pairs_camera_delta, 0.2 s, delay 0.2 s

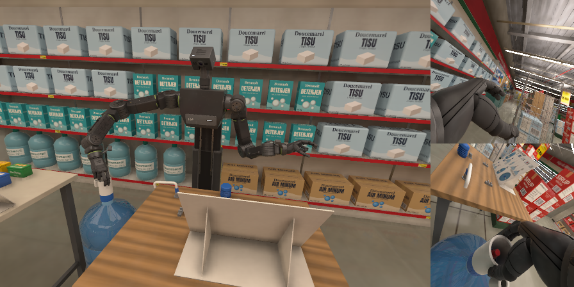R -537 183 970, -6 95 31, 68 27 -69, 50, tips 12 8 104, 20 71 105, 5 71 104, -8 36 47, -18 35 43. L 464 35 966, 72 40 -58, -68 60 -43, 60, tips 13 -3 105, 20 -76 105, 6 -76 106, -8 -34 55, -17 -32 50. Base. Camera 574, 5 -95 -30

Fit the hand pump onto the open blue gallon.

R: position x=-1 y=-4 z=-1 rotation rx=+0.2 ry=+0.1 rz=+0.0 grip=-15 thumb thumb_x=+3 thumb_y=+36 thumb_z=-9 index index_x=-2 index_y=-19 index_z=-2 middle middle_x=+0 middle_y=-17 middle_z=-3 ring ring_x=+0 ring_y=+0 ring_z=+0 little little_x=+0 little_y=+0 little_z=+0 | L: position x=-1 y=-1 z=-1 grip=+1 thumb thumb_x=+0 thumb_y=+0 thumb_z=+0 index index_x=+0 index_y=+0 index_z=+0 middle middle_x=+0 middle_y=+1 middle_z=+0 ring ring_x=+0 ring_y=+0 ring_z=+0 little little_x=+0 little_y=-1 little_z=+0 | base forward=+0 left=+0 turn_left=+0.0
